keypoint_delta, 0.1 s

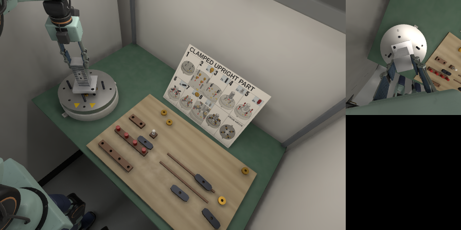R -315 587 608, 0 100 0, 100 0 9, 47. Base. Camera 821, 10 83 55, 99 -12 0

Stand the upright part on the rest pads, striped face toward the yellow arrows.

R500501500510501500491501499
